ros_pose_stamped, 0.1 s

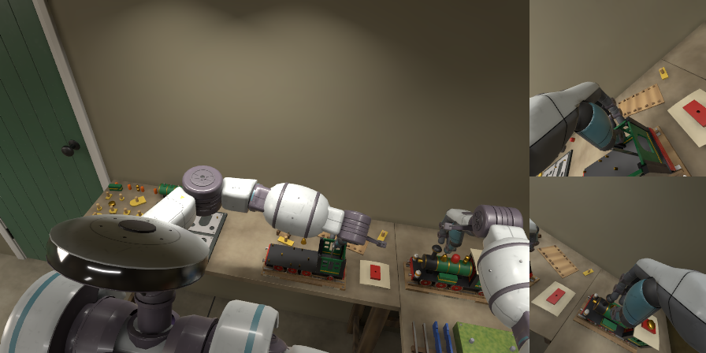R 600 -682 256, 0 0 -100, 100 1 0, 13, tips 22 41 153, 34 75 155, 9 74 154. L 644 -362 141, 7 21 -98, -100 -2 -7, 10, tips 21 -42 153, 34 -72 154, 9 -73 154. Base. Camera -212 -284 1115, 75 15 -64, 21 -98 1
right_pose: {position: {x: 0.6000, y: -0.6815, z: 0.2563}, orientation: {x: 0.703, y: 0.711, z: 0.000, w: 0.001}}
right_gripper: {position: 0.0128}
right_thumb: {thumb_x: 0.0215, thumb_y: 0.0413, thumb_z: 0.1528}
right_index: {index_x: 0.0339, index_y: 0.0746, index_z: 0.1547}
right_middle: {middle_x: 0.0093, middle_y: 0.0744, middle_z: 0.1545}
left_pose: {position: {x: 0.6442, y: -0.3621, z: 0.1410}, orientation: {x: -0.713, y: 0.693, z: 0.049, w: 0.098}}
left_gripper: {position: 0.0100}
left_thumb: {thumb_x: 0.0211, thumb_y: -0.0425, thumb_z: 0.1527}
left_index: {index_x: 0.0339, index_y: -0.0725, index_z: 0.1542}
left_middle: {middle_x: 0.0088, middle_y: -0.0733, middle_z: 0.1541}
base: {forward: 0.0000, left: 0.0000, turn_left: 0.000}

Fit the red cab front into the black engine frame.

right_thumb: {thumb_x: 0.0208, thumb_y: 0.0410, thumb_z: 0.1529}
right_index: {index_x: 0.0339, index_y: 0.0742, index_z: 0.1547}
left_pose: {position: {x: 0.6448, y: -0.3617, z: 0.1475}, orientation: {x: -0.713, y: 0.693, z: 0.049, w: 0.098}}
left_gripper: {position: 0.0111}
left_thumb: {thumb_x: 0.0213, thumb_y: -0.0426, thumb_z: 0.1527}
left_index: {index_x: 0.0339, index_y: -0.0737, index_z: 0.1542}
left_middle: {middle_x: 0.0088, middle_y: -0.0740, middle_z: 0.1540}
